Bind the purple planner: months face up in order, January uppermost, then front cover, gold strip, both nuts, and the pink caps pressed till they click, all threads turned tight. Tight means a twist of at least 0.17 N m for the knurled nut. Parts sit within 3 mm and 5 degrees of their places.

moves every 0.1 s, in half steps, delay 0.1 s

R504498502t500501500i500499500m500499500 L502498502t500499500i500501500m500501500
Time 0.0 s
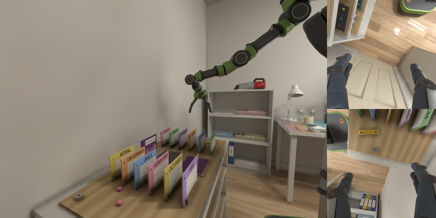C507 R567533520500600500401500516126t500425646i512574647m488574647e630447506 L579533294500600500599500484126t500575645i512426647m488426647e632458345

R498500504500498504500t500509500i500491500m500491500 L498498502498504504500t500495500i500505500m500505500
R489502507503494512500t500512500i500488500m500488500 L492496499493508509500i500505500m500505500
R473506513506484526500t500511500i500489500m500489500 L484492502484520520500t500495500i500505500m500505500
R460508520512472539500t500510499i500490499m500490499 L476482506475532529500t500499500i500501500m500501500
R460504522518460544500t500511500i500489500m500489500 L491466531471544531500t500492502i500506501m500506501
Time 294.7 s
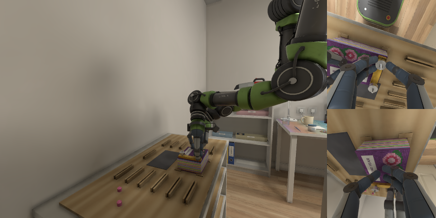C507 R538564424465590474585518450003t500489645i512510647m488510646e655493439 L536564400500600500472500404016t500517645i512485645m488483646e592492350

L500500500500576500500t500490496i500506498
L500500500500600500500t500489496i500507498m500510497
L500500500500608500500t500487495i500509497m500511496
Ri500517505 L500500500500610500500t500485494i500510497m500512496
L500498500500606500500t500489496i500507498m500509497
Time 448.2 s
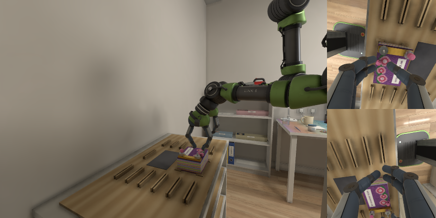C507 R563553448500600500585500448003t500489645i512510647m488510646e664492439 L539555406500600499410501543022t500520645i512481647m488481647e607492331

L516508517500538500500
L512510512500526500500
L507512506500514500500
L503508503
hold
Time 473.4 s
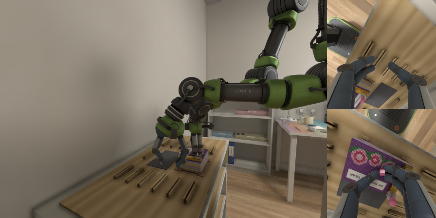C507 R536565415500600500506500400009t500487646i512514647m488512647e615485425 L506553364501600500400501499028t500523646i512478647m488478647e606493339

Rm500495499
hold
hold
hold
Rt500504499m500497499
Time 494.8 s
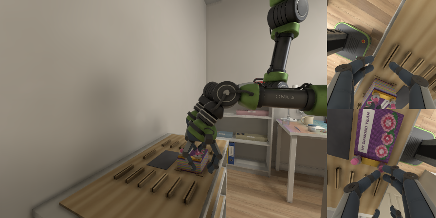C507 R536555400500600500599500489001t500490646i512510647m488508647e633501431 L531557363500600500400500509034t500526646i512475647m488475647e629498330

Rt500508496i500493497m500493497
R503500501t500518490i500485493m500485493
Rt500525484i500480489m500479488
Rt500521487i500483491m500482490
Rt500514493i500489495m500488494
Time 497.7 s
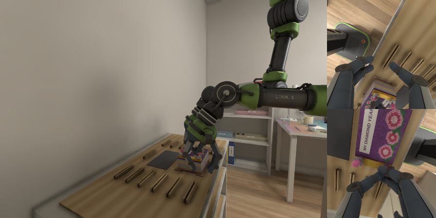C507 R533559401499600500599501489000t500497643i512500644m488500645e631501431 L531557363500600500400500509034t500526646i512475647m488475647e629498330

R504504500
R498498501
R495492502
R494486501m500499499
R496480502
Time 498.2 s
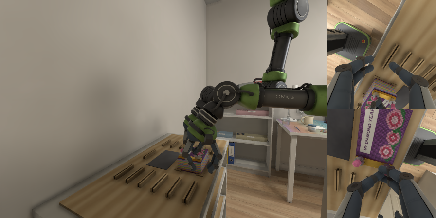C507 R533559401500600500599500489000t500497644i512502646m488502646e630501431 L531557363500600500400500509034t500526646i512475647m488475647e629498330

R502478499m500498499
R511480499t500502499i500498499m500497499
R519484498t500503499
R525492497i500497499m500496498
R527496496t500504499
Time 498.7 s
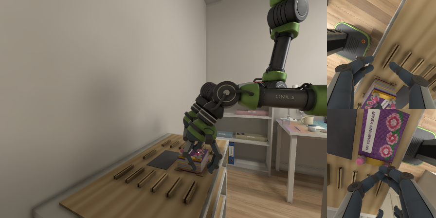C507 R533555401500600500599500489000t500498643i512503646m488503646e631501431 L531557363500600500400500509034t500526646i512475647m488475647e629498330

R521502497t500503499
R511502499t500499501i500501500m500500499
Rt500497501i500502500m500501500
Rt500497501
hold
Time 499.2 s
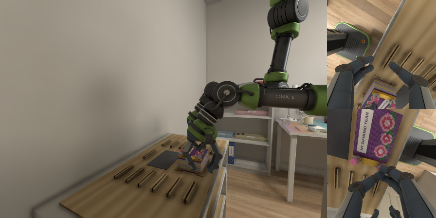C507 R536555400500600500599500489000t500498644i512504646m488504646e634502432 L531557363500600500400500509034t500526646i512475647m488475647e629498330

Rt500498500i500500499
Ri500499500
Ri500500501
Ri500500501
Ri500501500
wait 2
Rt500497500i500502500m500501500
Rt500491501i500507501m500507500
Rt500485502i500513502m500513501
R502498499t500485502i500513501m500514501
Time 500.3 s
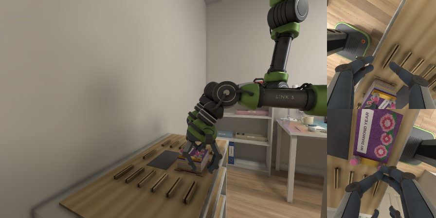C507 R536555400500600500599500489000t500493644i512507646m488506646e634502432 L531557363500600500400500509034t500526646i512475647m488475647e629498330

Rt500491501m500509501
Ri500504500m500504500
Ri500501500m500501500
Rt500501500
Rm500499500
R498498501
R496500502i500499500
R495502502
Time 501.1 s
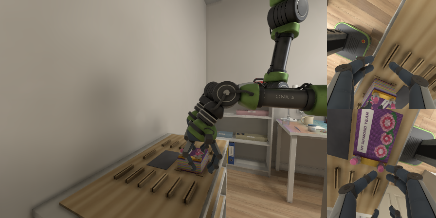C507 R536555400500600500599500489018t500482645i512517647m488517647e633502431 L531557363500600500400500509034t500526646i512475647m488475647e629498330

R496504502
R498506501
R500510500
R502514499
R503516501
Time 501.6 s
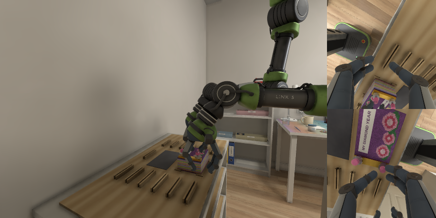C507 R535556400500600500599500489017t500482645i512516647m488516647e632501431 L531557363500600500400500509034t500526646i512475647m488475647e629498330

R503518501
R503514501
hold
hold
hold
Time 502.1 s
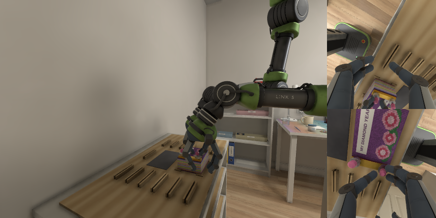C507 R535560400500600500599500489017t500482645i512516647m488516647e632501431 L531557363500600500400500509034t500526646i512475647m488475647e629498330

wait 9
Rt500504501i500495500m500494500
hold
Rt500505500i500495500
Rt500502499i500498499m500498499
Rt500501499
Rt500502499i500497499m500497499
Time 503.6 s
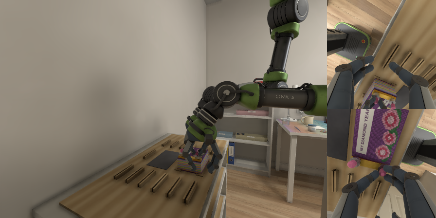C507 R535560400500600500599500489008t500487646i512512647m488512647e632501431 L531557363500600500400500509034t500526646i512475647m488475647e629498330

hold
R502496499
R502494499
R502492499
hold
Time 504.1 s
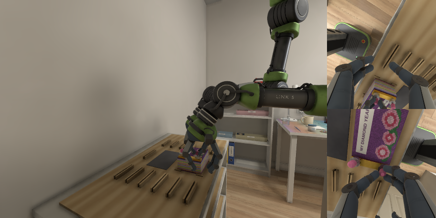C507 R535559400500600500599500489007t500487645i512512647m488511647e632501431 L531557363500600500400500509034t500526646i512475647m488475647e629498330

hold
hold
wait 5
R501494502
R501492502
R503488501
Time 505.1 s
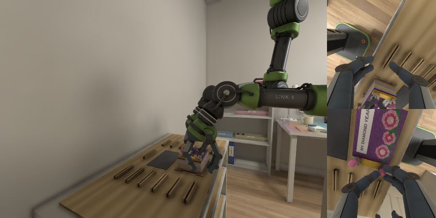C507 R535558400500600500599500489007t500487645i512512647m488511647e632501431 L531557363500600500400500509034t500526646i512475647m488475647e629498330

R502488499
R502488499
R502490499
R503492501
hold
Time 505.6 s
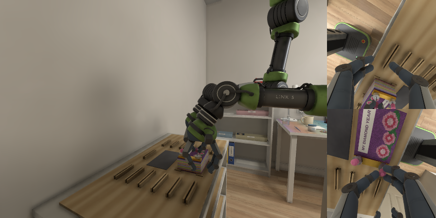C507 R535556400500600500599500489007t500487645i512512647m488510647e632501431 L531557363500600500400500509034t500526646i512475647m488475647e629498330

hold
hold
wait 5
R504500498500500496500
R504502500503500492500
hold
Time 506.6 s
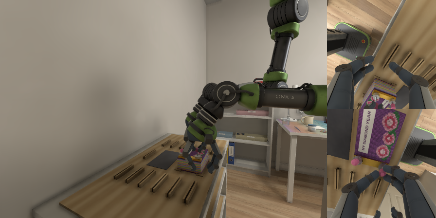C507 R535556400501600500599500489007t500487645i512512647m488510647e632501431 L531557363500600500400500509034t500526646i512475647m488475647e629498330

R503504501
R502504499
R502506499
R502506499
R503506501
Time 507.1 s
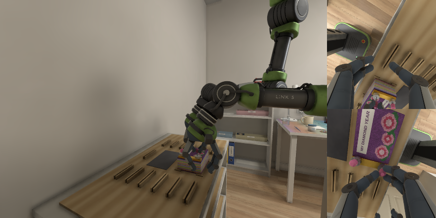C507 R535557400504600501599497489007t500487645i512512647m488510647e631501430 L531557363500600500400500509034t500526646i512475647m488475647e629498330

R503506501
R503506501
R503506501
R503506501
hold
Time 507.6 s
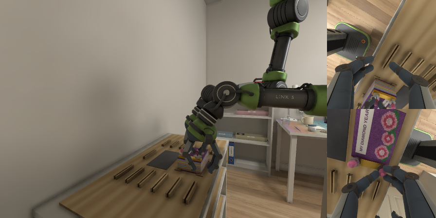C507 R535559400504600501599497489007t500487645i512512647m488510647e631501430 L531557363500600500400500509034t500526646i512475647m488475647e629498330

hold
hold
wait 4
Rt500505498i500495498m500496498
R502500499
Rt500501500i500499500m500499500
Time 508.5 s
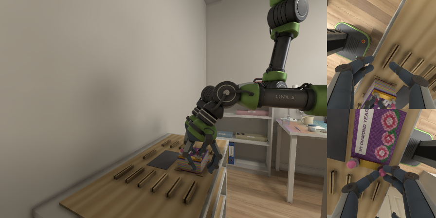C507 R535559400504600501599497489007t500487645i512511647m488510646e631501430 L531557363500600500400500509034t500526646i512475647m488475647e629498330

Rt500499500i500501500m500502500
Rt500497500i500503500m500503500
Rt500496500i500504500m500504500
hold
R503498501t500499500m500504500
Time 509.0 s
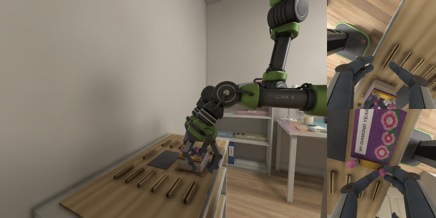C507 R535559400504600501599497489011t500485645i512514647m488512646e631501430 L531557363500600500400500509034t500526646i512475647m488475647e629498330

R503496501499500503500
R503490501498500505500m500502500
R503484501498500505500
R503478501498500505500t500503501i500495500m500497501
R504476500t500504501m500496501
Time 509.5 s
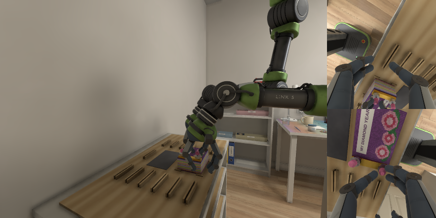C507 R535558400501600500599499489015t500484645i512516647m488516646e632501431 L531557363500600500400500509034t500526646i512475647m488475647e629498330

R506480499t500504500i500494500m500495500
R510486498t500506500i500494500m500494500
R513492499t500506500i500494500m500494500
R511496499t500505500i500494500m500494500
R509500500t500502499i500498499m500498499
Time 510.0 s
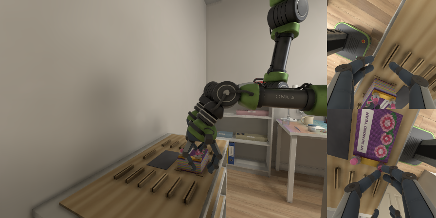C507 R536555400500600500599500489000t500491646i512507647m488509647e633502431 L531557363500600500400500509034t500526646i512475647m488475647e629498330

Rt500509496i500492497m500492497
R504504500t500520489i500485492m500484492
Rt500528482i500477487m500477488
Rt500521487i500482490m500483491
Rt500513492i500488494m500489494
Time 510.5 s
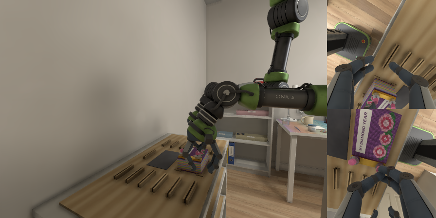C507 R537555400500600500599500489000t500500642i512501645m488501645e634502432 L531557363500600500400500509034t500526646i512475647m488475647e629498330

Rt500505497i500494497m500495497
Rt500499500i500499500m500501500
R503500501t500496502i500502501m500503501
R503504501i500502501m500503501
R503508501t500497501
R502510499
R502510499i500501500
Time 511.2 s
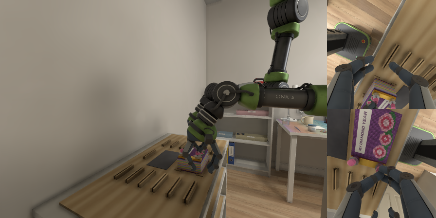C507 R537556400500600500599500489000t500497643i512503646m488504646e634502432 L531557363500600500400500509034t500526646i512475647m488475647e629498330

R503508501t500497501
R503508501t500501499i500498499m500498499
Rt500512493i500489494m500488494
Rt500521484i500481488m500480488
Rt500516489i500485491m500485491
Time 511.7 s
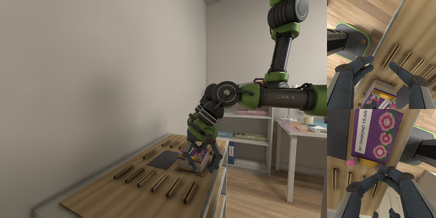C507 R537557400500600500599500489000t500500641i512502645m488502645e634502432 L531557363500600500400500509034t500526646i512475647m488475647e629498330

Rt500514491m500487493
Rt500514492i500486493m500487493
R500498500t500512494i500488495m500489495
R497500499t500508497i500492497m500493497
R494504501t500506498i500493497m500494498
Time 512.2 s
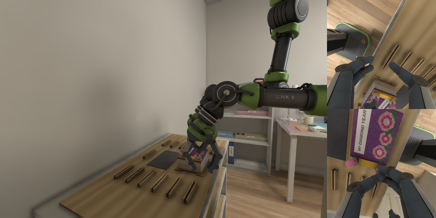C507 R537557400500600500599500489000t500501640i512501644m488501644e634502432 L531557363500600500400500509034t500526646i512475647m488475647e629498330

R494510501t500507497i500491496m500492496
R496512500t500510495i500488494m500489494
Rt500512493i500485492m500486492
Rt500515491i500482490m500483491
Rt500517489i500480489m500481490
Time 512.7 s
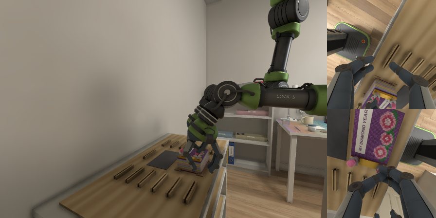C507 R536558400500600500599500489000t500503640i512502645m488502644e633501431 L531557363500600500400500509034t500526646i512475647m488475647e629498330

Rt500519487i500478487m500479488
Rt500519487
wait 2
R496510500
R495514502
R492518502
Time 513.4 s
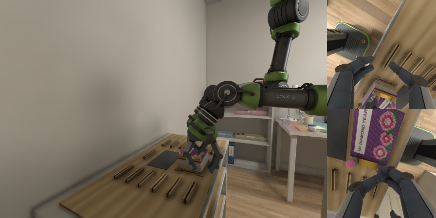C507 R536558400500600500599500489000t500504639i512502645m488502644e633501431 L531557363500600500400500509034t500526646i512475647m488475647e629498330

R492520502
R492522502
Rt500517488
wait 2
R492524502
R492530502
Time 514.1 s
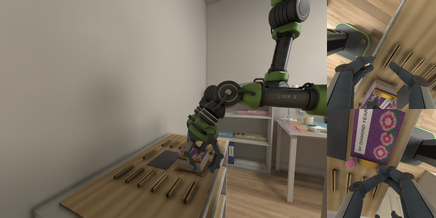C507 R536558400500600500599500489000t500505639i512502645m488502644e632501431 L532556363500600500400500509034t500526646i512475647m488475647e629498330

R492534502
R492536502
hold
hold
R490534502
Rt500516489i500479489
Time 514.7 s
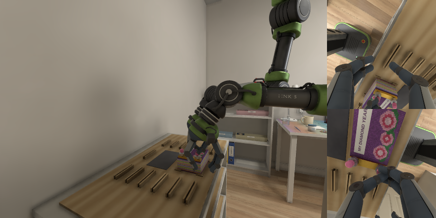C507 R536559400500600500599500489000t500506638i512502644m488501643e632501431 L532556363500600500400500509034t500526646i512475647m488475647e629498330

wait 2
R495526502
R496518502
R499510503m500481490
R503502501
R504496500
R507490501m500481490
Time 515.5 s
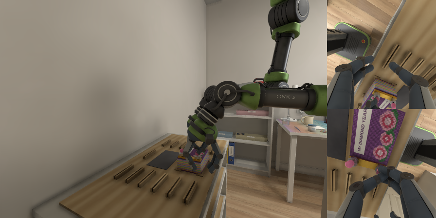C507 R537559400500600500599500489000t500505638i512501644m488501643e633502431 L531557363500600500400500509034t500526646i512475647m488475647e629498330

R504486500
R504482500
R502478499i500480488m500481489
R503482501
R500488500t500509494i500488493m500489494
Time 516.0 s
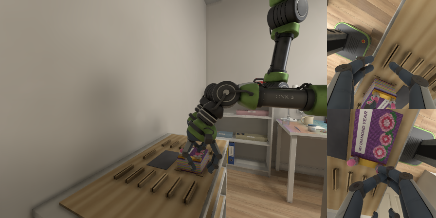C507 R537556400500600500599500489000t500505639i512500644m488500644e634502432 L531557363500600500400500509034t500526646i512475647m488475647e629498330

R496494502t500492502i500504499m500504500
R494498501t500480505i500515502m500514502
R495500502t500480506i500515503m500515503
R494500501t500481506i500514503
R496500500t500491502i500507501
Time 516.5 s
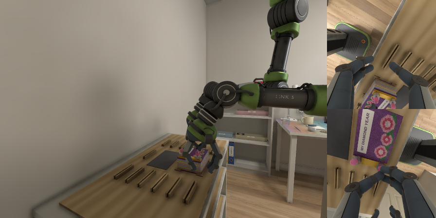C507 R536555400500600500599500489001t500491643i512509645m488509645e633501431 L531557363500600500400500509034t500526646i512475647m488475647e629498330

Rt500497501
R500500500m500501500
hold
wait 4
R502504499
R500510500
